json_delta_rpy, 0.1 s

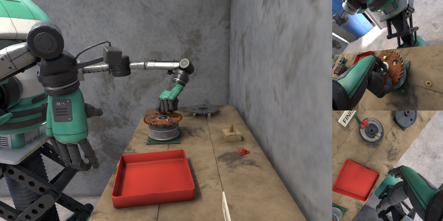R 451 -336 1045, 1 74 -67, -1 -67 -74, 96, tips 15 -12 123, 21 106 124, 4 106 125, -13 107 122, -28 104 102. L 567 167 911, 1 0 -100, 76 65 0, 9, tips 18 -30 107, 17 -65 108, 7 -43 74, -10 -40 66, -21 -39 60. Base. Camera 654 -775 1249, -10 94 -32, 99 8 -7

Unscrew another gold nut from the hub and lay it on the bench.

{"left": {"position": {"x": 0.0, "y": -0.1, "z": -0.5}, "rotation": {"roll": -0.3, "pitch": 0.1, "yaw": 2.9}, "grip": 0.05, "thumb": {"thumb_x": 0.0, "thumb_y": -3.9, "thumb_z": 0.0}, "index": {"index_x": 1.2, "index_y": 4.9, "index_z": 0.1}}}
